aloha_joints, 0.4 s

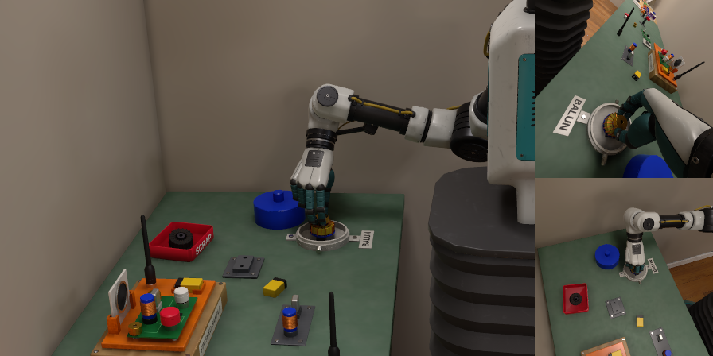R joints 13 40 95 77 -96 -72, 405 -342 53, 0 0 -100, 13 99 0, 20, tips 15 29 124, 24 64 125, 6 64 125, -10 40 64, -21 39 58. Torso joints 397. Base. Camera 65 1303 827, 24 -89 -38, -97 -24 -6
[0.218, 0.693, 1.656, 1.342, -1.678, -1.258, 0.21, 0.015, 0.029, 0.124, 0.024, 0.064, 0.125, 0.006, 0.064, 0.125, -0.010, 0.040, 0.064, -0.021, 0.039, 0.058, 0.397, 0.000, 0.000, 0.000]

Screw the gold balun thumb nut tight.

[-0.115, 0.816, 1.972, 1.052, -1.120, -0.401, 0.05, 0.017, 0.051, 0.116, 0.022, 0.052, 0.121, 0.006, 0.055, 0.121, -0.010, 0.040, 0.059, -0.020, 0.040, 0.055, 0.397, 0.000, 0.000, 0.000]
